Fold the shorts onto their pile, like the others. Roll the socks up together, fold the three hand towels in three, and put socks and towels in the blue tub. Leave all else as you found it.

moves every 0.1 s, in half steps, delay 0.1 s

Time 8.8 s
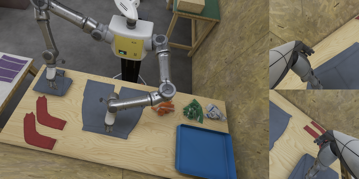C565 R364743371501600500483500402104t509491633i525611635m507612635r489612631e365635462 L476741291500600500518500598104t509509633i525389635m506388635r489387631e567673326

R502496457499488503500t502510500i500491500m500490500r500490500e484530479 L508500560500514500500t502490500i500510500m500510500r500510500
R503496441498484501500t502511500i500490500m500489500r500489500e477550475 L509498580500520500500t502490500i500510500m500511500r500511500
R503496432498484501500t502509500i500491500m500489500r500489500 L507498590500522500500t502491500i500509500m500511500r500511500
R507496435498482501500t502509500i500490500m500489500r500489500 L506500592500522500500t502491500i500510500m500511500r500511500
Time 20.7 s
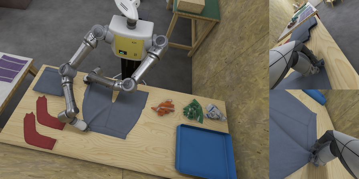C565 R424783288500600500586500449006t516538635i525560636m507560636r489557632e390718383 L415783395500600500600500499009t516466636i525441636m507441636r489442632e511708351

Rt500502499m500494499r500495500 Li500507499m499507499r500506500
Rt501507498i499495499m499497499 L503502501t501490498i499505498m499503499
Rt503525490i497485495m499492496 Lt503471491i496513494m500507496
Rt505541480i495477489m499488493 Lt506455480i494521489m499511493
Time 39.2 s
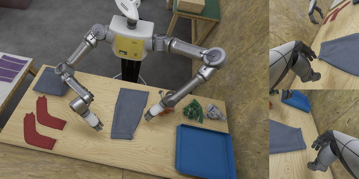C565 R456738289500600501570500429049t513518634i525584636m507584635r489584631e390707377 L551741301494598482582515556050t513482634i525416635m506416635r489416631e622628357

Re499494498 L422540386495474494500e442592419
L416550405503472496500e443606425
L412556426509472500500e447622434
R502498504 L417560451515474504500e454624449
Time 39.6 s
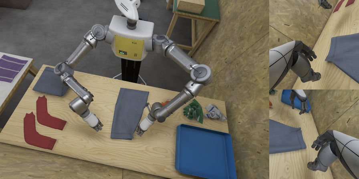C565 R455738288500600501570500429049t513518634i525584636m507584635r489584631e389706377 L535750279503598482570511571050t513482634i525416635m506416635r489416631e609643341

L427558472519478507500e461616463
L441552488519482507500e467598476
Re506502495 L456540496516486506500e473580484
L474522501510490506500e485550492
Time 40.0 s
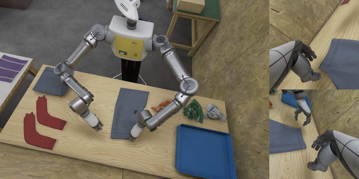C565 R455738289501600501570500429049t513518634i525584636m507584635r489584631e389707377 L520763273502600498557500582050t513482634i525416635m506416635r489416631e600669332

L488508503e494524496
Le496510497
L500500504500500500500
hold
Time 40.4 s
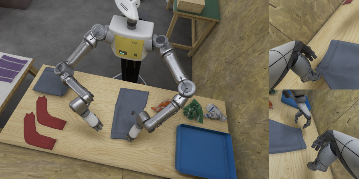C565 R455738289501600501570500429049t513518634i525584636m507584635r489584631e389707377 L518765273500600500556500583050t513482634i525416635m506416635r489416631e599672332

hold
L497498504501500502500
L489496510503494507500
L478494519510488517500
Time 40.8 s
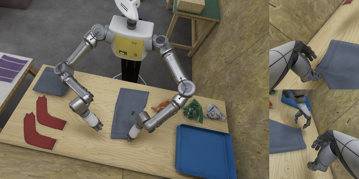C565 R455738289501600501570500429049t513518634i525584636m507584635r489584631e389707377 L518765273499600501555500583050t513482634i525416635m506416635r489416631e599672332

L464490528520480528500e500516500
L454484533527472538500e500518500
L441476539536462547500e503522501
L435466541544454557500e509526505
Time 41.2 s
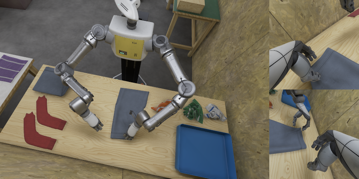C565 R455738289501600501570500429049t513518634i525584636m507584635r489584631e389707377 L508762280475596514540497591050t513482634i525416635m506416635r489416631e600674332

L431452537554448563500e509528505
L431438528561440569500e509528505
L438432518572434572500e512542507
L447420501581428579500e519542511
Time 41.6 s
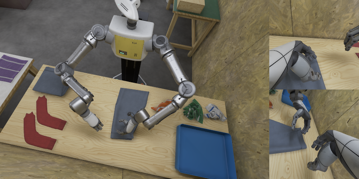C565 R455738289501600501570500429049t513518634i525584636m507584635r489584631e389707377 L492750287427563528509468594050t513482634i525416635m506416635r489416631e602677333

L463418482589422582500e519542513
L484424466598416582500
L507434448606414585500
L529456435612412587500
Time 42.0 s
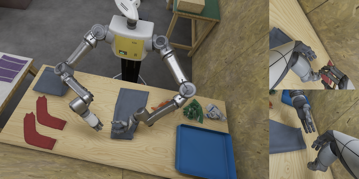C565 R455738289501600501570500429049t513518634i525584636m507584635r489584631e389707377 L484731279400498494498415553050t513482634i525416635m506416635r489416631e605682335

L551480430616410587500
L568508433620410587500
L580538445620410585500
L588564461619408583500
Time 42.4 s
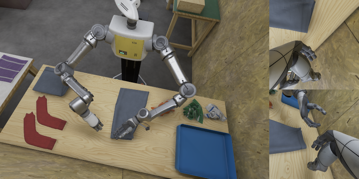C565 R455738289501600501570500429049t513518634i525584636m507584635r489584631e389707377 L500730260447486416555419479050t513482634i525416635m506416635r489416631e611693340

L588582481617408580500e517534518
L573580495608410575500e507522510
L547558500596414568500e494516501
L523542507584418560500e484512494
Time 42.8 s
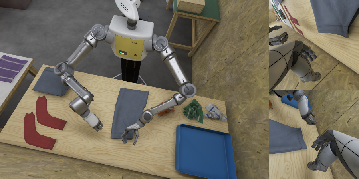C565 R455738289501600501570500429049t513518634i525584636m507584635r489584631e389707377 L517747256496540408596475485050t513482634i525416635m506416635r489416631e614698342

L512534516575422555500e481508491
L507532523569428549500e481506491
L505530529564432543500e481506491
L500528533557438537500e483506492
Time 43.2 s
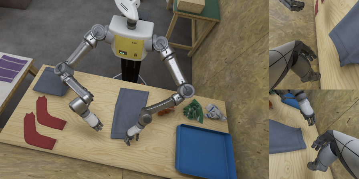C565 R455738289501600501570500429049t513518634i525584636m507584635r489584631e389707377 L520757261513584447593509536050t513482634i525416635m506416635r489416631e612699342

L497522532550444532500e483506492
L495518531542452524500e486502493
L494512529536460521500
L494508525529466515500
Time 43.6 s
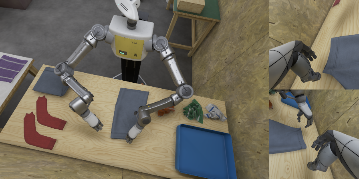C565 R455738289501600501570500429049t513518634i525584636m507584635r489584631e389707377 L519763269506599484569507572050t513482634i525416635m506416635r489416631e610700341

L496506520522474509500
L498504514514484507500
Le493496494
L502500504503498501500
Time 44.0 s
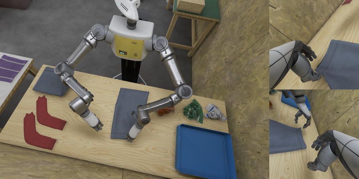C565 R455738289501600501570500429049t513518634i525584636m507584635r489584631e389707377 L518765273500600500556500583050t513482634i525416635m506416635r489416631e609701341

L501498502
hold
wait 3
L501496502
hold
